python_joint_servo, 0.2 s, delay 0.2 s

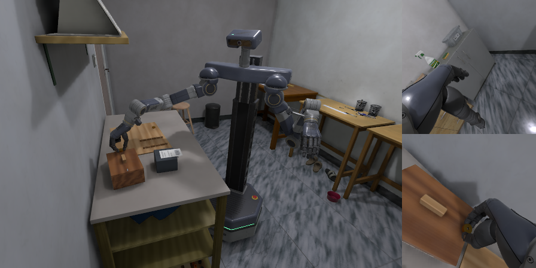R joints 46 73 -66 58 39 -71 42, 660 -432 99, 0 0 -100, 83 -56 0, 15, tips 13 31 124, 20 61 125, 3 61 125, -10 41 62, -22 40 56. L joints 99 37 -42 129 56 -99 -5, 341 420 172, 20 4 -98, -96 -17 -20, 96, tips 15 12 123, 21 -106 124, 4 -106 125, -13 -107 122, -28 -104 102. Torso joints 520. Base. Camera 1359 372 680, -81 -39 -44, -45 89 3
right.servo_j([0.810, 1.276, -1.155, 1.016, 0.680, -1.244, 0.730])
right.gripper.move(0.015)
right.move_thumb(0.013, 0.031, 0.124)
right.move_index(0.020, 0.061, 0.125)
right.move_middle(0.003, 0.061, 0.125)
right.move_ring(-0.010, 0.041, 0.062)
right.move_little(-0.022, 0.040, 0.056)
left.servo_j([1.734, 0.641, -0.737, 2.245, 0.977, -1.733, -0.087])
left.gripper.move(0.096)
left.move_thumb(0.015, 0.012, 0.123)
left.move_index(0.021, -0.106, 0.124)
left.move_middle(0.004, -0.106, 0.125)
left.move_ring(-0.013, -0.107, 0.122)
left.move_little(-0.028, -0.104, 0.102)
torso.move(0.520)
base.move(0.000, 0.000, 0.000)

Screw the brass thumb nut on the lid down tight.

right.servo_j([0.810, 1.277, -1.156, 1.013, 0.677, -1.248, 0.735])
right.gripper.move(0.024)
right.move_thumb(0.020, 0.026, 0.125)
right.move_index(0.023, 0.067, 0.126)
right.move_middle(0.000, 0.064, 0.125)
right.move_little(-0.022, 0.041, 0.056)
left.servo_j([1.733, 0.641, -0.737, 2.244, 0.976, -1.732, -0.086])
base.move(0.000, 0.000, -0.001)
